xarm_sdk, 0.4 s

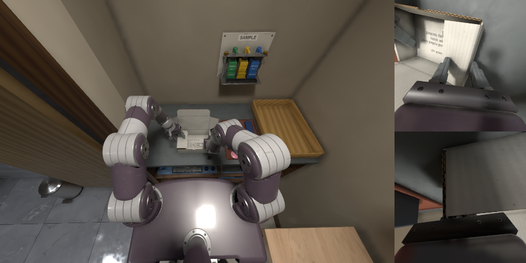R 486 -104 882, 67 -3 -75, 1 100 -3, 14. L 485 107 926, -1 -35 -94, 1 94 -35, 49. Base. Camera 13 -1 1707, 55 -1 -83, -2 -100 0
right.set_servo_cartesian([485.5, -103.9, 881.8, -177.8, 41.7, -179.0])
right.set_gripper_position(124)
left.set_servo_cartesian([484.8, 106.8, 926.1, -159.7, -0.6, 179.2])
left.set_gripper_position(445)
base.move(0.0, 0.0, 0.0)

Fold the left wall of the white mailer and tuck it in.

right.set_servo_cartesian([486.2, -104.2, 879.0, -176.8, 43.4, -178.2])
right.set_gripper_position(84)
left.set_servo_cartesian([484.6, 111.4, 898.6, -174.1, -0.5, 178.9])
left.set_gripper_position(299)
base.move(-0.1, -0.1, 0.0)
